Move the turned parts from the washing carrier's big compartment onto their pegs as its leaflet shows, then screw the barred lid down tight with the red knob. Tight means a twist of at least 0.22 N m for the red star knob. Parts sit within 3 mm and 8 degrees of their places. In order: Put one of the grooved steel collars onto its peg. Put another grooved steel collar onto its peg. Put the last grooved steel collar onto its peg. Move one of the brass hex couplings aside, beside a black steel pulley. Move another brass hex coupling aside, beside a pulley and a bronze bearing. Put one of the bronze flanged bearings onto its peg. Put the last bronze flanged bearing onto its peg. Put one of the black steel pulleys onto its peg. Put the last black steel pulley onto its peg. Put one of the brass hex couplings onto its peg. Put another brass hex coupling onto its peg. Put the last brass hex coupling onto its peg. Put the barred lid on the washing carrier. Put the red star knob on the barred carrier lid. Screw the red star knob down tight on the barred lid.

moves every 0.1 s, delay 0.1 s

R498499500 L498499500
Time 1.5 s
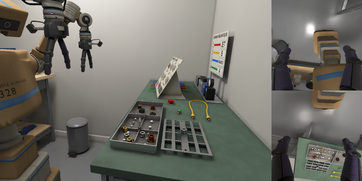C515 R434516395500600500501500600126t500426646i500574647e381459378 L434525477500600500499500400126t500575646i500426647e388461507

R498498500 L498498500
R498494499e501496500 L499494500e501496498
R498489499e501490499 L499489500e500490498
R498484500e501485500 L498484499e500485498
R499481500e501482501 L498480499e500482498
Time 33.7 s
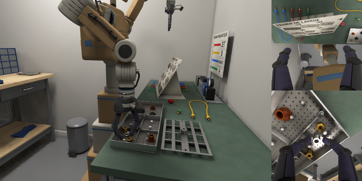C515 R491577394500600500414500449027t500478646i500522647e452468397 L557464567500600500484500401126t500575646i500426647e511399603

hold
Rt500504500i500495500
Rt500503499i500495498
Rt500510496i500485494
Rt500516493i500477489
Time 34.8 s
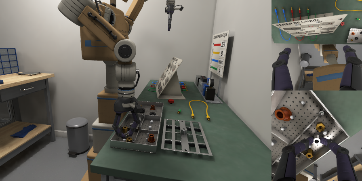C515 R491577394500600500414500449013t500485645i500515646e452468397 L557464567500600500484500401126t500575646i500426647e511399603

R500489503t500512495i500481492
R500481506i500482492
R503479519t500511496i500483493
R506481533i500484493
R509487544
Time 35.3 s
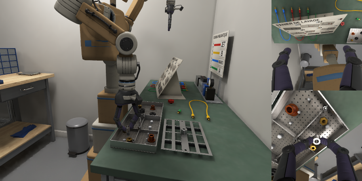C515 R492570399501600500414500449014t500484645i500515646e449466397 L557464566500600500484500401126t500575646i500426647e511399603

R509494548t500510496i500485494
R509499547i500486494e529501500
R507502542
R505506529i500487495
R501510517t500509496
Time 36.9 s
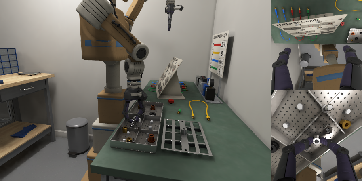C515 R497576424500600500414500449014t500484645i500515646e466470399 L557464566500600500484500401126t500575646i500426647e511399602

Rt500497500i500503500
Rt500496500i500503500
hold
Ri500502500
Rt500499500i500502500
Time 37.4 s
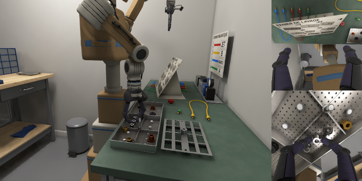C515 R497577424500600500414500449023t500480645i500519646e466470399 L557464567500600500484500401126t500575646i500426647e511399602

R499497501t500499500i500502500
R498488501i500502500
R498479500500501500500
R497482498500507500500
R496490495500513500500
R497495495500517501500t500499500
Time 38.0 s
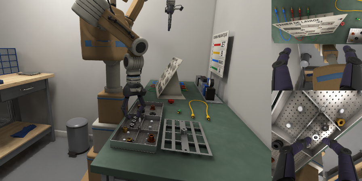C515 R497571424501600500412501453026t500479645i500521646e462468398 L557464567500600500484500401126t500575646i500426647e511399602

R498497496500518501500t500497500i500502500
R497498498500519500500
R497498498499519500500
R497498497499519500500
R497498496500519500500
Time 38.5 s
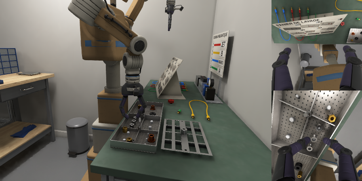C515 R496570421500600500401500484030t500476646i500523646e460467397 L557464566500600500484500401126t500575646i500426647e511399602

R497498496500519500500
R497499496500519500500
R497499496500519500500
R496498496500518500500
R496498496500519500500
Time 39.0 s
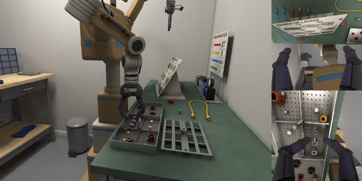C515 R494570418500600500403500523031t500476646i500523646e457467397 L557464566500600500484500401126t500575646i500426647e511399602

R496498496500519500500
R497499496500519500500
R497499496499518500500
R497498496499518500500
R496498495500519500500
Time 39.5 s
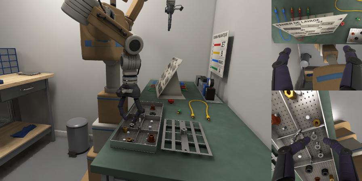C515 R493570415500600500416500554031t500476646i500523646e455467397 L557464567500600500484500401126t500575646i500426647e511399602

R496498496500519500500
R496498496500519500500
R497499496500519500500
R497499495500519500500
R497498496500518500500
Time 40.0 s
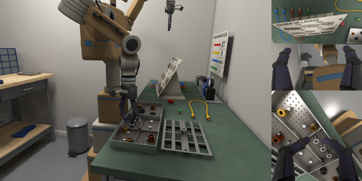C515 R492570412500600500441500580031t500476646i500523646e452467397 L557464567500600500484500401126t500575646i500426647e511399602

R497498496500519500500
R496498496499519500500
R496498496499519500500
R496499496500519500500
R497499496500519500500
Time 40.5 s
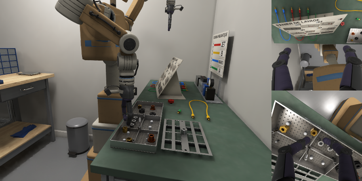C515 R490570410500600500472500596031t500476646i500523646e450466397 L557464567500600500484500401126t500575646i500426647e511399602

R497498496500518500500
R497498496500518500500
R498498497500517499500
R498498498500516499500
R497499498500513500500
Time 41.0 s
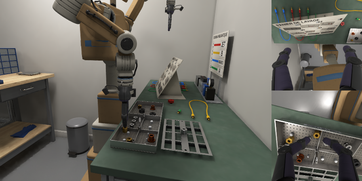C515 R489570407500600500505500600031t500476646i500523646e448466397 L557464567500600500484500401126t500575646i500426647e511399602

R497499497500509500500
R498498499500504500500
hold
hold
hold
R500503500499500500500
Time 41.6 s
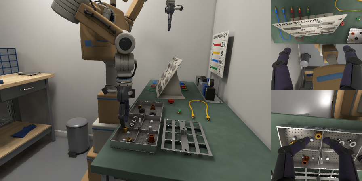C515 R488570406500600500516500599031t500476646i500523646e447466397 L557464567500600500484500401126t500575646i500426647e511399602

R500508498
R499509499
R499508500
R499504499
R498500496
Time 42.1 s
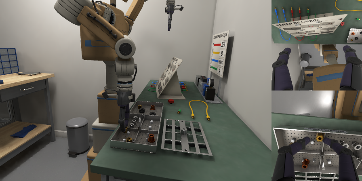C515 R489574405500600500516500599031t500476646i500523646e449467397 L557464566500600500484500401126t500575646i500426647e511399602

R497498494
R498498494
R498499494
R498499495
R498498495
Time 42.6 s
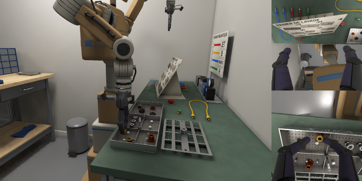C515 R488575402500600500516500599031t500476646i500523646e449467397 L557464567500600500484500401126t500575646i500426647e511399603

R498498494
R497498494
R497497495
R498492498
R500487502t500503500i500498500
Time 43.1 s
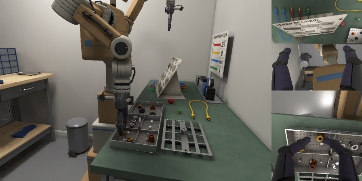C515 R487574398500600500516500599031t500476646i500523646e448466397 L557464566500600500484500401126t500575646i500426647e511399602

R500488507t500505499i500491498
R500493510t500502500i500498500
R500496507t500507498i500489496
R500498503t500499501i500503501
hold
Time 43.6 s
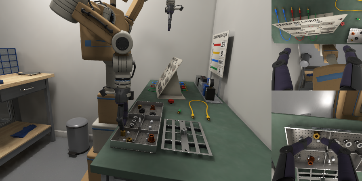C515 R487570401500600500516500599017t500482644i500515644e446465397 L557464567500600500484500401126t500575646i500426647e511399603

hold
hold
hold
R499499501500503500500
R499499501500506500500
R499500501500509500500
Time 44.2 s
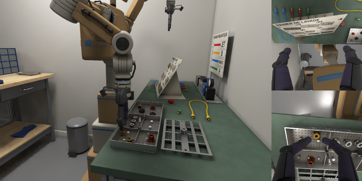C515 R487571401500600500518500598026t500479646i500521646e446465397 L557464567500600500484500401126t500575646i500426647e511399603

R499501501500511500500
R498505501500508500500
R498508500500505500500
R499511501
R499511501
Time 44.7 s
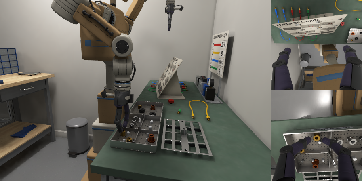C515 R487573400500600500532500595026t500479646i500521646e447466397 L557464567500600500484500401126t500575646i500426647e511399603

R499506501
hold
hold
Rt500505500i500495500
hold
Rt500505500i500495500
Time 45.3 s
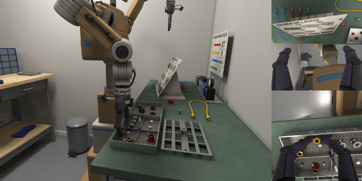C515 R487577401500600500532500595024t500480646i500520647e449467397 L557464567500600500484500401126t500575646i500426647e511399603

Rt500503499i500496499
Rt500510496i500485494
Rt500516493i500476489
hold
Ri500479491
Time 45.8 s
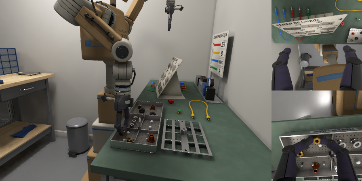C515 R487577400500600500532500595013t500485645i500515646e449467397 L557464566500600500484500401126t500575646i500426647e511399603

Rt500513495i500481492
Ri500482492
Rt500512495i500483493
R499497501t500511496i500484494
R499488501
R500478503
R503475513500496500500t500510496i500485494
R506479523500492500500t500509497i500486495
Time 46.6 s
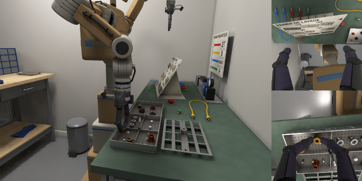C515 R487572401500600500532500595013t500485646i500515646e447466397 L557464566500600500484500401126t500575646i500426647e511399603

R509487532500488500500t500508497i500487495
R512494538500484500500i500488495
R513497543500481500500t500507497i500489496
R514498545500481500500
R514499546501481500500i500490496e541508505
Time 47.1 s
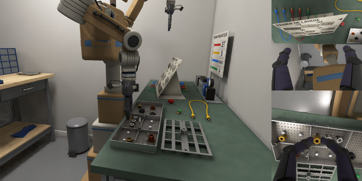C515 R492567415500600500512500599014t500485646i500515646e453467397 L557464567500600500484500401126t500575646i500426647e511399602

R513499546501481501500
R513498546500481500500i500489496
R512500542500482500500t500508497i500488495
R511505536501485500500
R508511529501489500500
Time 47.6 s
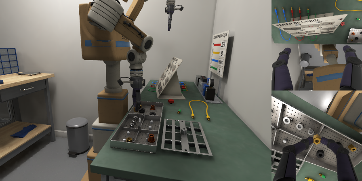C515 R500567441500600500474500597014t500485646i500515646e476472401 L558464567500600500484500401126t500575646i500426647e511398603

R504516517
R501517507500498500500
R499511501
hold
hold
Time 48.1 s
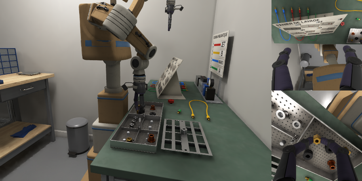C515 R503575448500600500464500593014t500485646i500515646e484478406 L557464566500600500484500401126t500575646i500426647e511398602

hold
R499502502
R499505501t500507498i500490497
R499503501t500502499i500497499
R499500501499500499500t500499500i500501500
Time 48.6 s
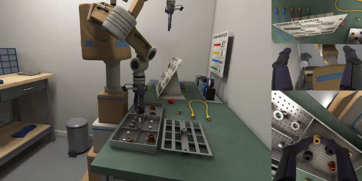C515 R503576448500600500464500593014t500485646i500515646e484479406 L557464567500600500484500401126t500575646i500426647e511398603

Rt500497500i500503500
Rt500496500i500504500
hold
Rt500498500
Rt500499500
R499497501t500499500i500501500
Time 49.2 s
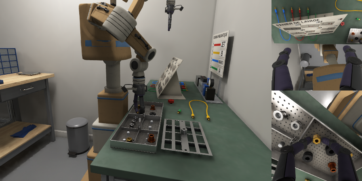C515 R503577448500600500464501593024t500480646i500520647e484479406 L557464567500600500484500401126t500575646i500426647e511398603

R499488501
R499479499
R497475487500503500500
R495476473500506500500t500497500i500503500
R494485461500508500500
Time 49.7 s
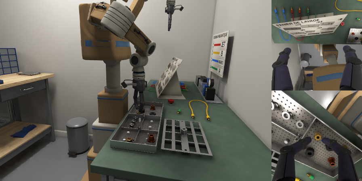C515 R502570446501600500466500594025t500479646i500521647e481475404 L558464567500600500484500401126t500575646i500426647e511398603

R492494454500510501500
R493498452500511500500
R492498450500511500500
R492498450499510500500
R492498451499510500500
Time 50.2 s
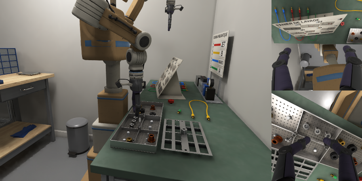C515 R499566424500600500481500598031t500476646i500524647e460468398 L557464566500600500484500401126t500575646i500426647e511398603

R492499452499511500500
R492499451499511500500
R493499454499510500500
R493500461499509499500
R495505474499506499500
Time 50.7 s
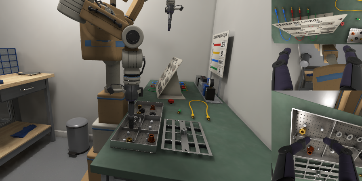C515 R495566395500600500502500600031t500476646i500524647e451466397 L557464566500600500484500401126t500575646i500426647e511398603

R497510487
R498507497
hold
hold
hold
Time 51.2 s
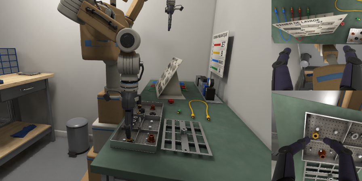C515 R494570387500600500508500600031t500476646i500524647e451467397 L557464567500600500484500401126t500575646i500426647e511398603

R500504502
R500509503
R500510503500500501500
R499508503
R499505505500500500500
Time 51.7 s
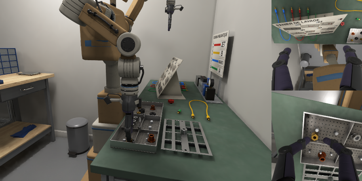C515 R494573388500600500508500600031t500476646i500524647e454468397 L557464566500600500484500401126t500575646i500426647e511398603

R499500507
R500498509
R500497509
R499491505
R499485500500502500500i500499500
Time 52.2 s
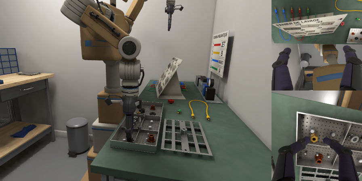C515 R494575391500600500508500600031t500476646i500524647e454468397 L557464567500600500484500401126t500575646i500426647e511398603

R499487498500506500500t500505499i500492498
R498492497500509500500t500501500i500499500
R498496497500508500500t500508498i500490497
R499498498500506500500t500500501i500501501
R499498499t500499501i500502501
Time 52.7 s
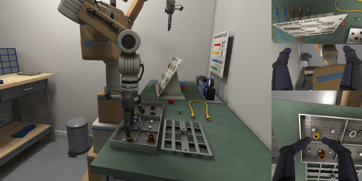C515 R494570389500600500518500598023t500480645i500519646e452467397 L557464567500600500484500401126t500575646i500426647e511398603

Rt500497501
hold
hold
R499500502500497500500
R499502502500495500500
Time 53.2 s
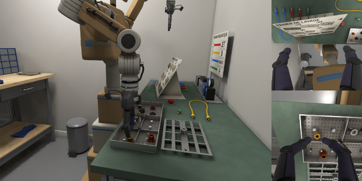C515 R494570389500600500520500598025t500479646i500520646e452467397 L557464567500600500484500401126t500575646i500426647e511398603

R500506503500494500500
R499509502500496500500
R499511501500498500500
R499511501
R499506502
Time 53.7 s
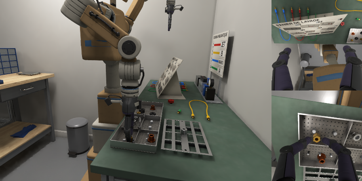C515 R494576389499600500513500599025t500479646i500521647e454469397 L557464567500600500484500401126t500575646i500426647e511398603

hold
hold
Rt500505500i500495500
R499499501
Rt500505500i500495500
Rt500506498i500492497
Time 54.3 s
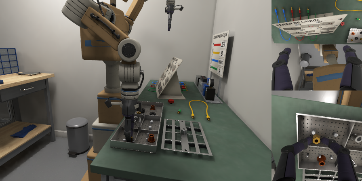C515 R494577389500600500513500599019t500482646i500517647e455469397 L557464567500600500484500401126t500575646i500426647e511398603

Rt500511495i500483493
Rt500514494i500480491
Rt500512495i500482492
Ri500482493
Ri500483493
hold
